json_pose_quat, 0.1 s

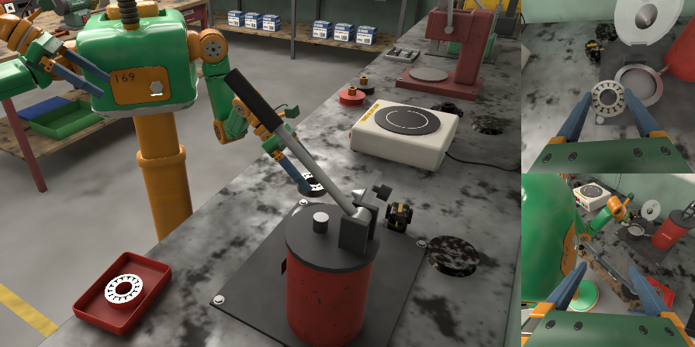R 222 -71 328, 6 74 -66, 100 -7 2, 80. L 359 358 103, 45 54 -71, 77 -63 0, 62. Camera 1079 91 637, -81 16 -56, 22 98 -3
{"right": {"position": [0.222, -0.071, 0.328], "rotation": [0.273, -0.664, -0.626, -0.305], "gripper": 0.080}, "left": {"position": [0.359, 0.358, 0.103], "rotation": [0.162, -0.835, -0.397, -0.345], "gripper": 0.062}}

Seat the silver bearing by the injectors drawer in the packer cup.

{"right": {"position": [0.221, -0.071, 0.328]}, "left": {"position": [0.391, 0.353, 0.102], "rotation": [0.129, -0.864, -0.326, -0.362], "gripper": 0.052}}
